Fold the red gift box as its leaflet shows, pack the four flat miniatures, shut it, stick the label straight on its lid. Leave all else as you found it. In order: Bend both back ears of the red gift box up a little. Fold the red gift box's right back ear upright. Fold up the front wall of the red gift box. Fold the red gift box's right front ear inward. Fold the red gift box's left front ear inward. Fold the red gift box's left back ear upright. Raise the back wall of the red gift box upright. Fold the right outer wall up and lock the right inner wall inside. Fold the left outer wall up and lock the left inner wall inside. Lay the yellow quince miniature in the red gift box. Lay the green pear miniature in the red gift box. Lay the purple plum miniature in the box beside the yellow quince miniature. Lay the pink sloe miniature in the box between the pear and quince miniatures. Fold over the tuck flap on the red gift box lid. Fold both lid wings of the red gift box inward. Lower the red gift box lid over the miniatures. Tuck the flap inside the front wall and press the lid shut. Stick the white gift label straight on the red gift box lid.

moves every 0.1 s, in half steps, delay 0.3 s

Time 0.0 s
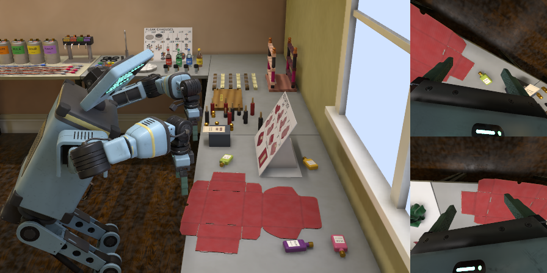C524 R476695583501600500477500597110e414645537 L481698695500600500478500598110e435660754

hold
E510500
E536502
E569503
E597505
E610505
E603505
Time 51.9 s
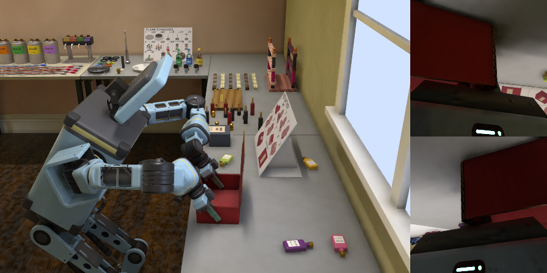C524 R509742600557582495508500600011e463661537 L513744664556583505502492600026e484682736

R506502500 L508542506508492494507
R506496500 L508524502502496492500
R508490500498500500500e500486510 L508502500498500492500
R506484502496502500500 L508484498494504490500
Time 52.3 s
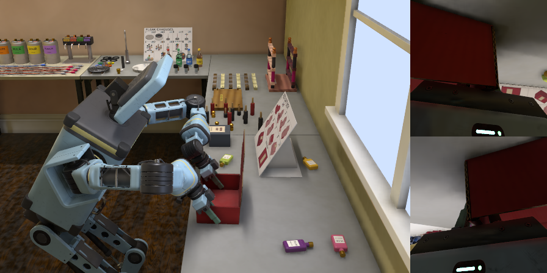C524 R509742599557582495508500600032e462661536 L512745664555583506502492600027e485681736

R504484502496502500500 L508472496492506490500
R500490500 L502476496
L500490498
hold
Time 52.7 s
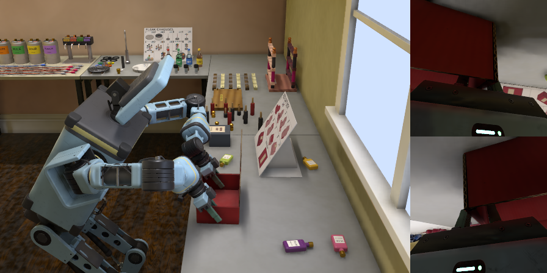C524 R510740599557582493509502600032e462658538 L513742663556583500505497600032e483680739

hold
R496474500498502506508 L500476500500500504508
R492448498498504512500 L496452500500500510500
R486438498502502522500 L488442502500502518500
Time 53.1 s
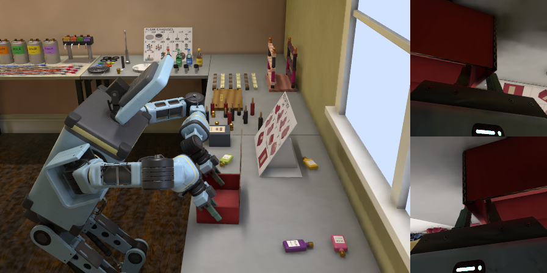C524 R510739599557582493509502600032e462658538 L513740663558582500505497600032e483680739

R478442494507498530540e470462479 L482446504499504526500
R475452467509498530540e459478455 L485448524497504526500
R477464434507500528540e455514431 L487452548496502520500
R476474410505500524531e446528421 L495460570498500512500
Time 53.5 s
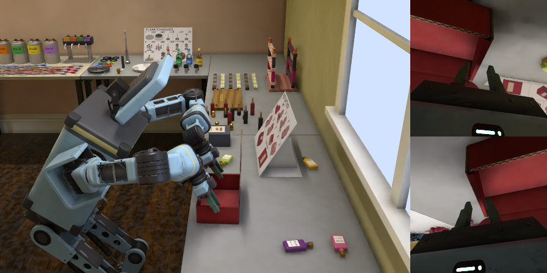C524 R508728599546588493510503599032e459652536 L512730663549587499506497600040e482674740

R478484400502502520500e440522427 L502472586
R480486398500502518500e441518439 L502474590
R480486398500502518500e443526445 L502476588
R478484396500502518500e445534449 L504480576
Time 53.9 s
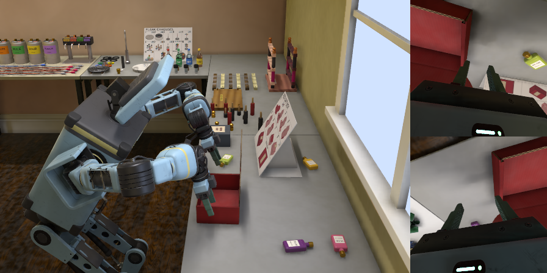C524 R502720583528596498509499600072e448652523 L510721676537593497508500600040e475669751

R478484396500502520500 L503484558
R480484396500504520500 L501490532
R482486400500504518500 L500498510
R484488412500502516500
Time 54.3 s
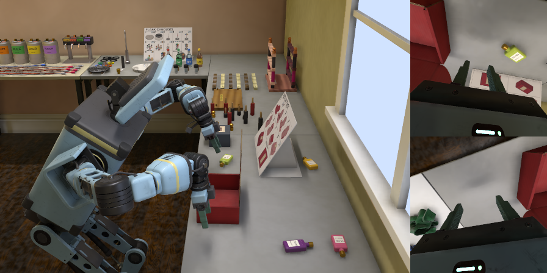C524 R497717560515599499510499599075e435658509 L510716694538593497508501600040e462670766

R487490432500500512500e476502489
R491494464
R498498490498502502500
hold
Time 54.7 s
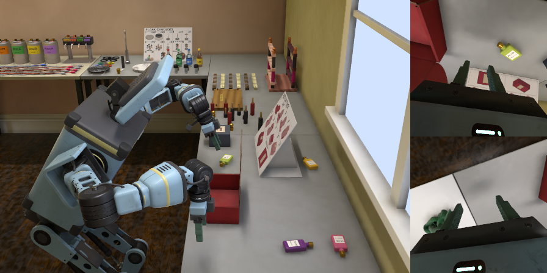C524 R493714540502600501512499599075e425662503 L510715696538593497508500600040e459671768

hold
R500500500 L500498500
R500492500e502508498 L500492500
R500480500e502512496 L500482500e502504500
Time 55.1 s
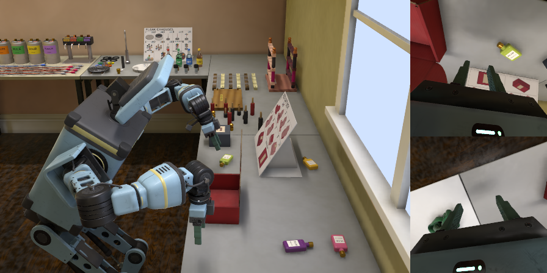C524 R492714537500600500513500599075e424662502 L510715696537593497508500600040e459670768

R500470500500500498500e502504496 L500470500e504504498
R502460500e502492498 L500460500e502490498
R502450502e506484502 L500450500500500498500e500478496
R500444500e506480502 L500444500e502474496
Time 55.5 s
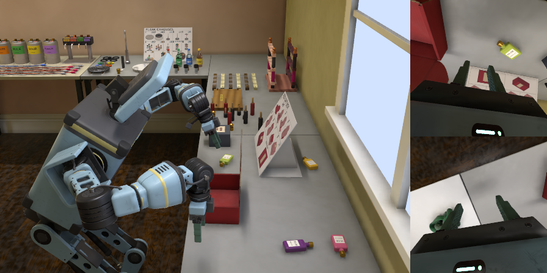C524 R492710537500600500513500599075e424663502 L510712696537593497508500600040e459670768

R500450500e502476502 L500450500e500470496
R500454500e502472504 L500454500e498468498
R500458500500500498500e500472502 L500458500e498468498
R500464500e500476502 L500466500e498472498
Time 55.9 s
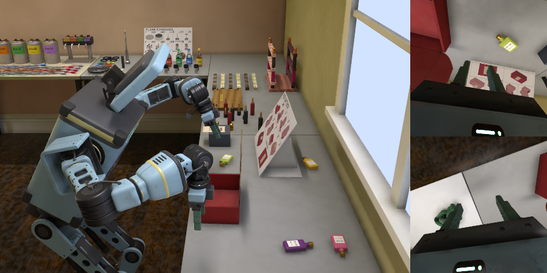C524 R492697537501600500513500599075e425658502 L510699696538592497508500600040e459665767

R500466500e500478504 L500466500e498476498
R500462500e502474504 L500460500500500498500e496472496
R500458500e500468506 L500458500e494464496
R500458502e498464506 L500460500e494460496
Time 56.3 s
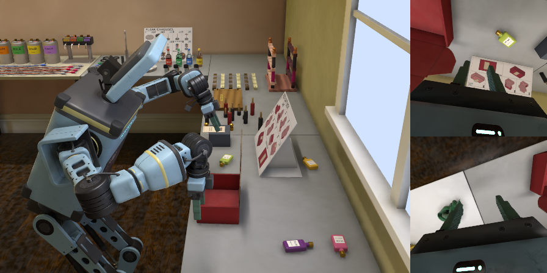C524 R492690537501600500513500599075e425654503 L510691696538592497508500600040e459660766

R500460502e498466506 L500460500e494462496
R500462500e498470506 L500462500e492466496
R500462500e496470508 L500460500e492466496
R500464500e496470510 L500464500e490464494
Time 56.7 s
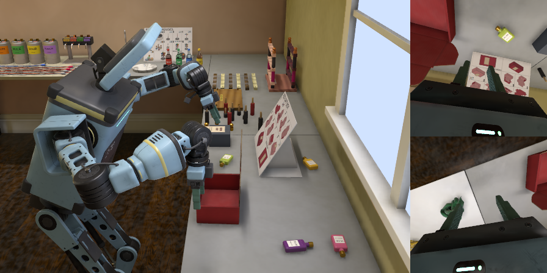C524 R492679537502600500513500599075e425645504 L510681696539592497508500600040e457650765

R500468500e496472512 L500468500e488464494
R500474500e496474514 L500472500e486466494
R502486500e496484514 L500486500500500502500e486476492
R502500500500500502500e502502512 L500500500500500504500e494494492
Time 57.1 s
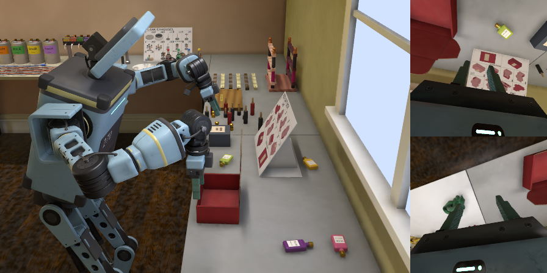C524 R492671537501600500513500599075e424639507 L510672696539592497508500600040e455642764

R500508502e506512506 L500508500e500506496
R500506500500500502500 L500506500
hold
hold
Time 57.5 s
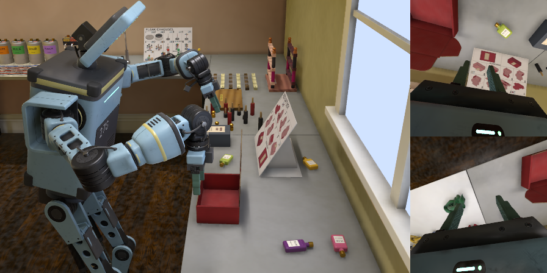C524 R492671537500600500513500599075e424638509 L510672696537593497508500600040e454640763

hold
B500500503
B502499509
B505498517
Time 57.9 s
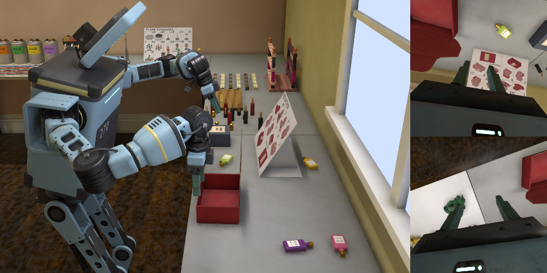C524 R492670537500600500513500599075e425638509 L510671696538593497508500600040e454640763

B507497526
B510496535
B512496542
B513495549
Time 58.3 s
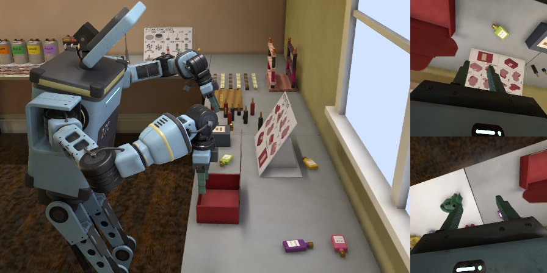C524 R497670541500600500509500600075e429638510 L509671700538593498504500600040e451640765

B515495556
B517494563
B519493567
B520493572
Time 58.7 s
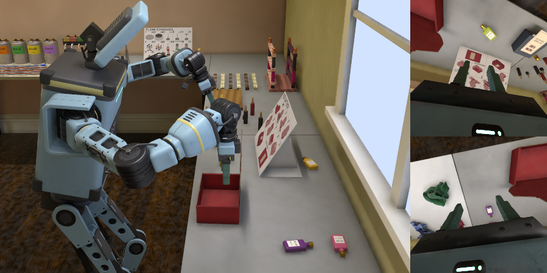C524 R518670558500600500493500600075e458638517 L505671717538593504488500599040e436640772

B521493575
L499500502 B522493578
B522493579
B522493580
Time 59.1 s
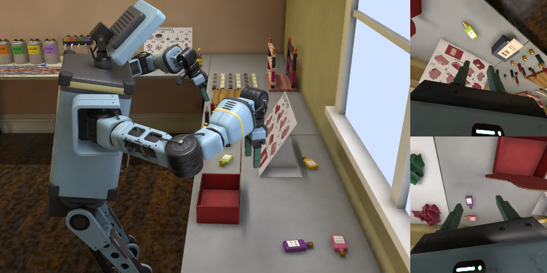C524 R542670586500600500471500596075e492638533 L494671739536593512466500594040e415640777

B522492580
B522492579
B521493577
B520494574
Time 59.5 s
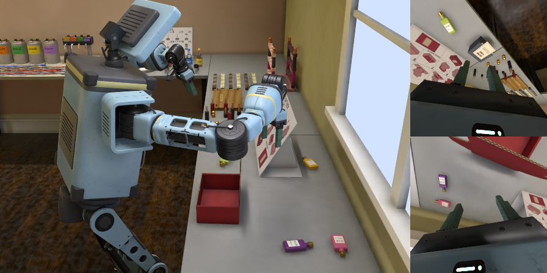C524 R559670619500600500451500587075e517638553 L479671758532593520447500585040e396640778

B519494570
B518494565
B516494559
B514494552
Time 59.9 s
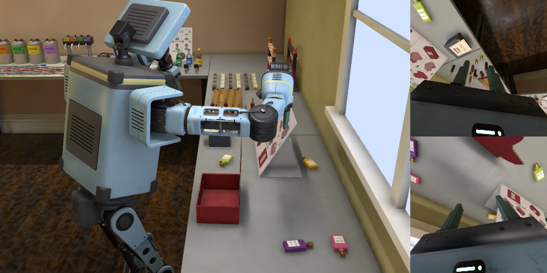C524 R568670657500600500432500573075e544638584 L458671774527593527429500570040e373640774

B513495546
B511496539
B508497530
B506498522
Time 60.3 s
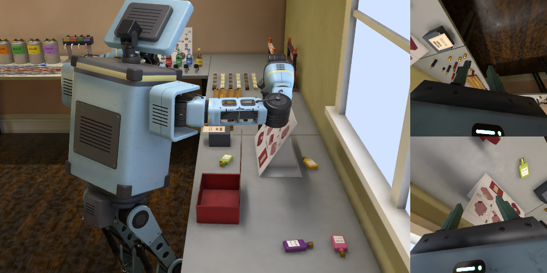C524 R569670687500600500420500560075e559638612 L440671782522593531417500556040e355640767

B504499514
hold
hold
hold
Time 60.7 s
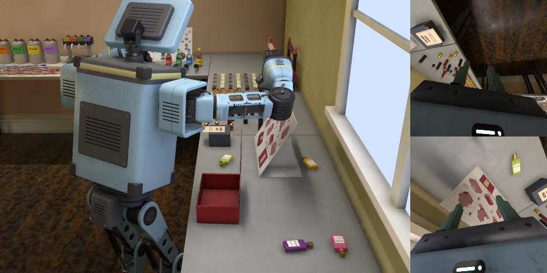C524 R568670703500600500415500553075e565638629 L431671785519593533413500549040e346640761

hold
hold
hold
Re501492497
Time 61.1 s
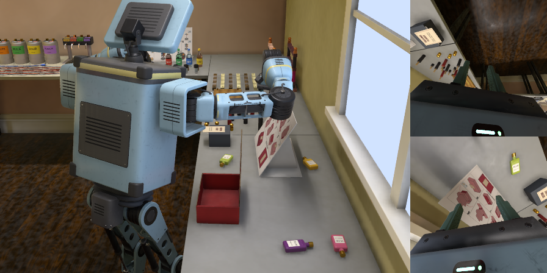C524 R568670702500600500415500553075e565638629 L431671785519593533413500548040e346640761

Re501476493
Re501466493
Re500462491
Re500464491
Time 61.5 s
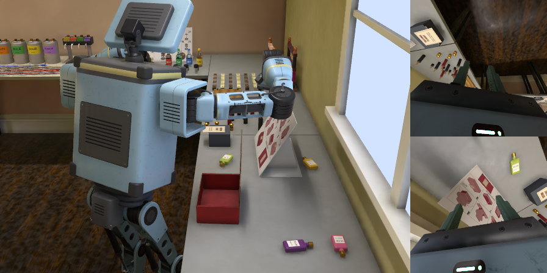C524 R568670703500600500415500553075e565636629 L431671785519593533413500548040e346640761

Re499464494
Re497464495
Re496464495
R499500498e496464495
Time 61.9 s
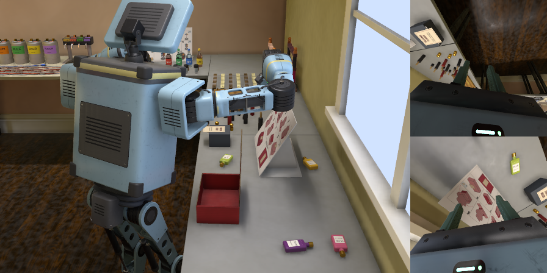C524 R568670703500600500415500553075e565630627 L431671785519593533413500548040e346640761

Re495464498
Re494464501
R500496500500500500500e492462502
Re491464500
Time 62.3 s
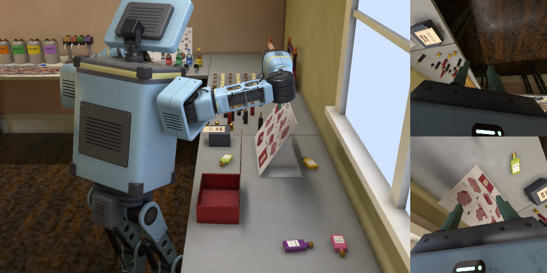C524 R568670702500600500415500553075e565621626 L431671785519593533413500548040e346640761

Re488458499
R502500499e488462503
Re487464506
Re485458505
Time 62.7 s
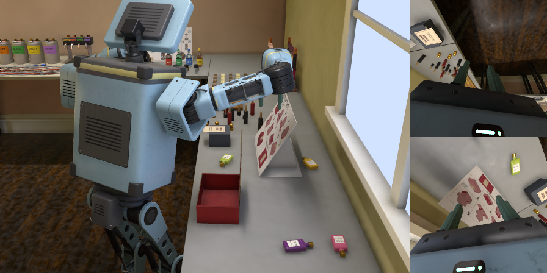C524 R568670703500600500415500553075e563614626 L431671785519593533413500548040e346640761

Re484458508
R499502498e485464510
R500496500500500500500e487472506
hold
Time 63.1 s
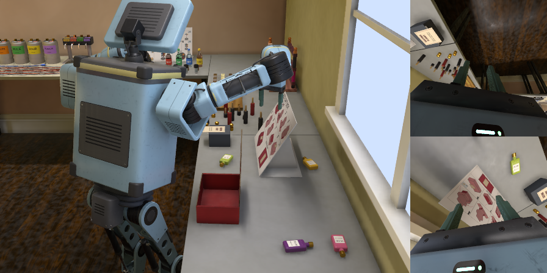C524 R568670703500600500415500553075e560604627 L431671785518593533413500548040e346640761

hold
hold
hold
R498508468502492508500e517528461
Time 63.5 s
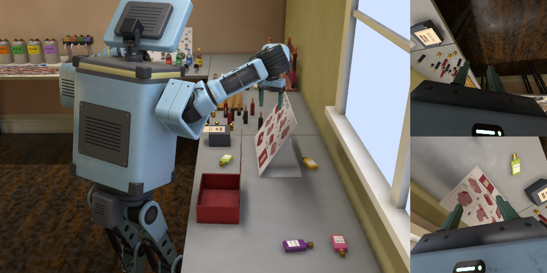C524 R568670702500600500415500553075e557599628 L431671785519593533413500548040e346639761

R499518434502482514500e531558423
R510532415504476518500e532582405 Le501506502
R518540413510472520500e523594400
R528556420513472518500e511588408
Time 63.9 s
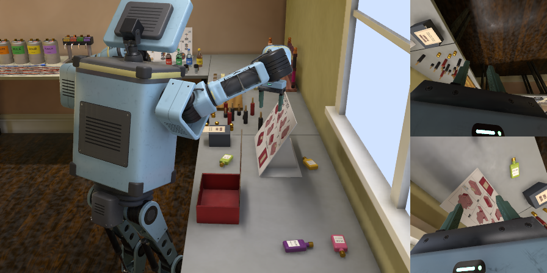C524 R567671698496600500413496549075e559601625 L431672786519593533413501548040e346639761

R537570433515474513500e502574430
R542578453520478508500
R546584467523480502500
R548592479525484497500
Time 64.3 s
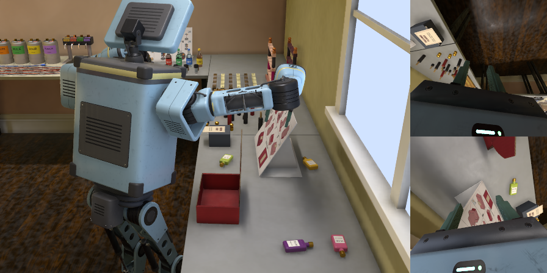C524 R574684678481598507406480526075e564624600 L431671785519593533413500548040e346640761

R550592494527488491500
R553590503529490486500
R555588513531492481500
R558580519530496474500
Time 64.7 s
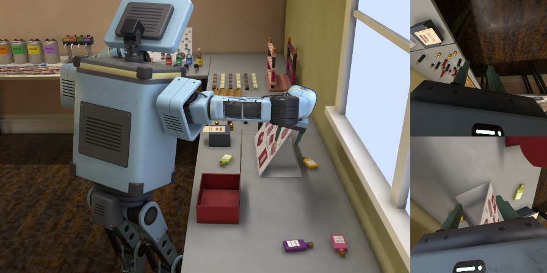C524 R584704673481595523403478510075e563632593 L431671785519593533413500548040e346640761

R562574523527500474500
R568568530526502472500
R571562532524502471500
R568552530520502473500
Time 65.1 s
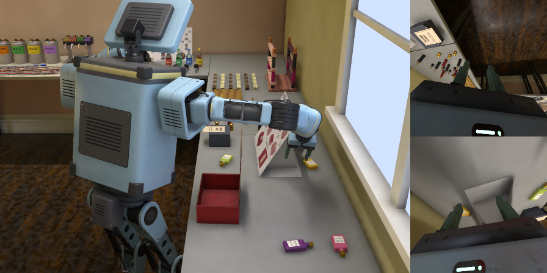C524 R596720675494591541400492504075e563636593 L431671785519593533413500548040e346640761

R557540526516502477500
R533522517509502487500
R511506508
hold
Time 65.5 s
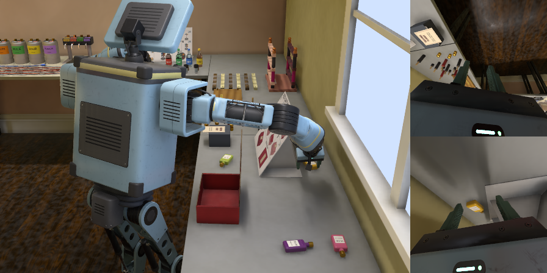C524 R611733681513583554401512505075e564643601 L431671785519593533413500548040e346640761

hold
hold
hold
hold
hold
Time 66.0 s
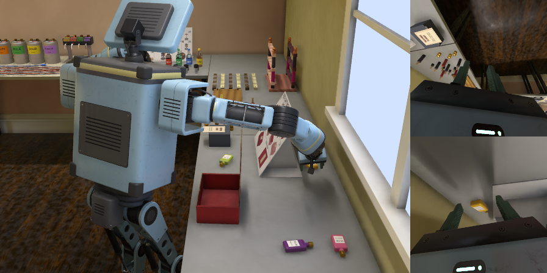C524 R614734682516581556401516506075e564646603 L431671785519593533413500548040e346640761

hold
R509510529501502502500
R521522561501504502500
R524530577501506502500
R524530577e494538594
R521524561500504500500e488534581
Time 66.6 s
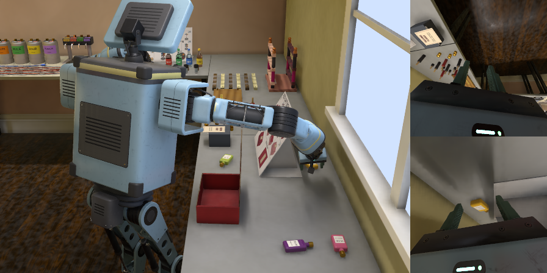C524 R615736687516581557401515507075e565647606 L431671785519593533413500548040e346640761

R516518548e486534562
R514518538
R512520534
R509510522
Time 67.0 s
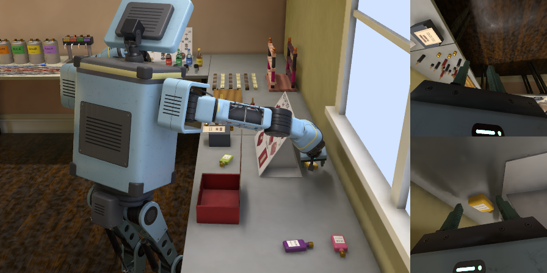C524 R620741702517581556401514510075e563655625 L431671785519593533413500548040e346640761

hold
hold
R499500498500500500460
R500500500500500500460
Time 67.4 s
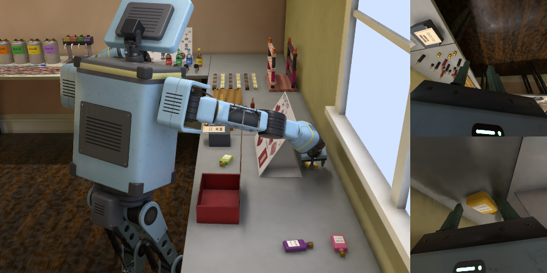C524 R622745708517581556401514510075e559662636 L431671785519593533413500548040e346640761

R500500500500500500460
R500500500500500500460
R500502500498500501460
R500500500500500500490
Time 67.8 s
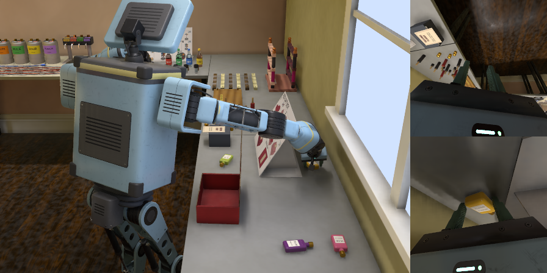C524 R622744707517581556402514510052e559662635 L431671785519593533413500548040e346640761

R500500500500500500490
R500500500500500500490
hold
hold
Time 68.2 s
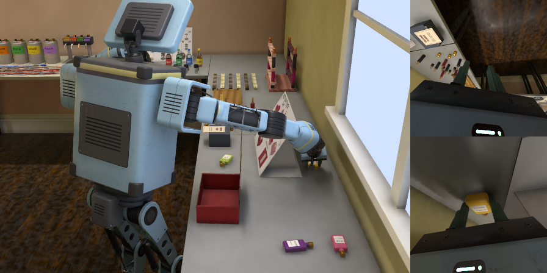C524 R622744707517581556401513510047e559662635 L431671785519593533413500548040e346640761

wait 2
R497486490
R494472478
R491466462
R485470450
R479470430500500500500
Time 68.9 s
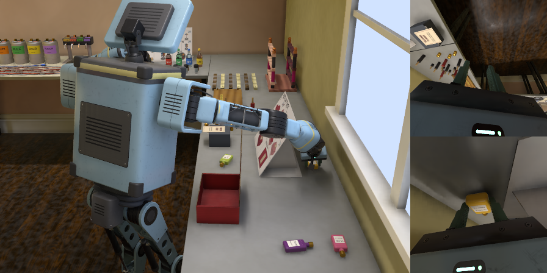C524 R621741705517581556402514511047e562658631 L431671785519593533413500548040e346640761

R473468417
R473472422
R478478440
R486488467
